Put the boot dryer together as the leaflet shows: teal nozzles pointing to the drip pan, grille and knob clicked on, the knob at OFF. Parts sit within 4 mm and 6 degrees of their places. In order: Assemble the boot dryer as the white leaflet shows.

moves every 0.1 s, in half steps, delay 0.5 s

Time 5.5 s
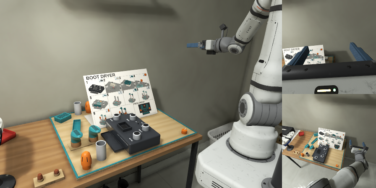C521 R574533529436514576577510563110e605471409

hold
B502500495
B508500482
R500500502 B515499462
B521499441
R502502502 B525499424
R502500498 B529498412
R504500503 B529497406
B526499410
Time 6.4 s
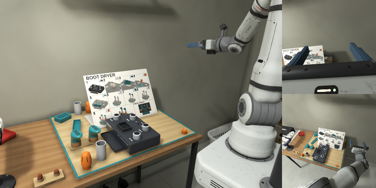C521 R576533532438514577579510561110e604471412

B519499421
R499498494 B513497442
hold
R498500498
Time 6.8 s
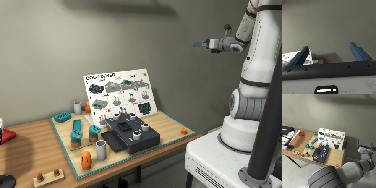C521 R589533544449514585586510550110e601471419

hold
R498500502
hold
hold
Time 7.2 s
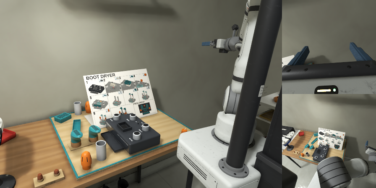C521 R606534552463514592593510536110e598471428

hold
hold
hold
hold
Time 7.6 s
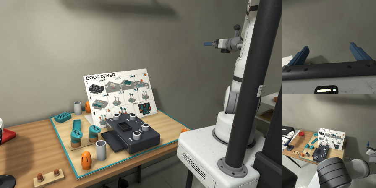C521 R607534551464514592593510535110e598471428

R498502502 B500500500
R481516510498496500500
R461534520496490497500
R438554534493482494500
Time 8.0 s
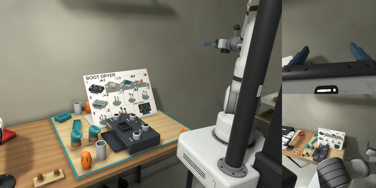C521 R607534551464514592593510535110e598471428

R422568539491476494500
R412574539489470494500
R411576536489466492500
R413576535488464489500
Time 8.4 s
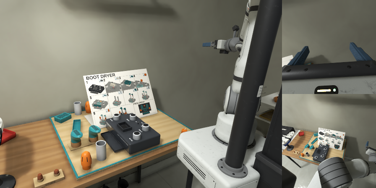C521 R603537553461515591592510538110e600472431

R415574533488464487500
R418570530488462487500
R423568527491462486500
R427566526491462486500
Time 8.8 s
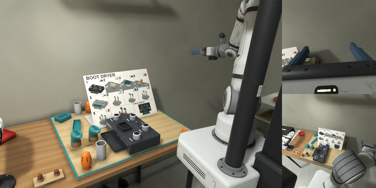C521 R588549561448523582585509552110e602473444

R427562526491462486500
R429562526493462486500
R432562524495464485500
R434562523495464485500
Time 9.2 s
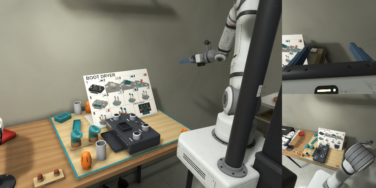C521 R571564568431534564570508571110e603479463

R434558523495464483500
R434560523497464483500
R434560521497464483500
R433562519499464484500
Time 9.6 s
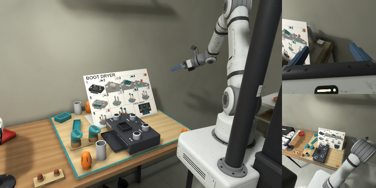C521 R556577574421545541549506587110e600487480

R431562516501462484460
R426564513501462484460
R424566511501464484460
R419568506503464484460
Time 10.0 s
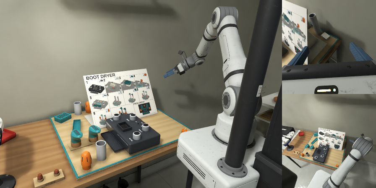C521 R543590579419555519526504597110e595498494

R416570503505464485464
R412570500505466487500
R411570498507468487500
R415568496506472489500
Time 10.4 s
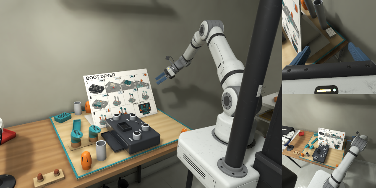C521 R526605583425566495496503600094e583516509

R419564497506478491500
R435556499503484495500
R451544498503490496500
R476526499502496498500
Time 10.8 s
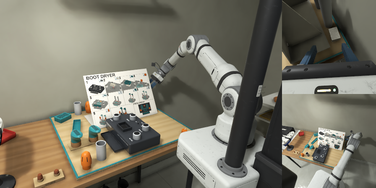C521 R510617584434573481474502597062e574531514

hold
hold
hold
hold
